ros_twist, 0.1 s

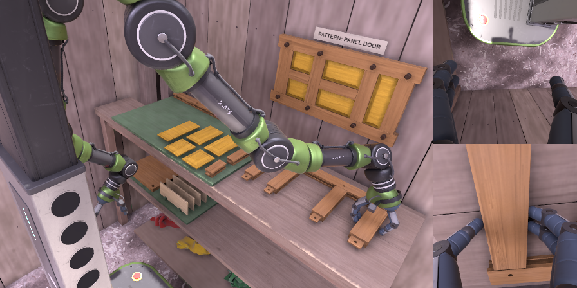R 578 -600 867, 0 2 -100, 1 100 2, 61, tips 0 -39 145, 12 39 146, -12 39 146. L 109 220 619, -17 0 -98, -98 0 17, 126, tips 0 75 145, 12 -74 147, -12 -74 147. Base. Camera -263 -681 1574, 63 56 -54, 69 -73 5

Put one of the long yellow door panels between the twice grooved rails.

right_twist: {linear: {x: 0.003, y: 0.002, z: 0.043}, angular: {x: 0.00, y: 0.00, z: 0.00}}
right_gripper: {position: 0.062}
right_thumb: {thumb_x: 0.000, thumb_y: 0.000, thumb_z: 0.000}
right_index: {index_x: 0.000, index_y: 0.000, index_z: 0.000}
right_middle: {middle_x: 0.000, middle_y: 0.000, middle_z: 0.000}
left_twist: {linear: {x: 0.000, y: 0.000, z: 0.000}, angular: {x: 0.00, y: 0.00, z: 0.00}}
left_gripper: {position: 0.126}
left_thumb: {thumb_x: 0.000, thumb_y: 0.000, thumb_z: 0.000}
left_index: {index_x: 0.000, index_y: 0.000, index_z: 0.000}
left_middle: {middle_x: 0.000, middle_y: 0.000, middle_z: 0.000}
cmd_vel: {linear: {x: 0.000, y: 0.000}, angular: {z: 0.00}}
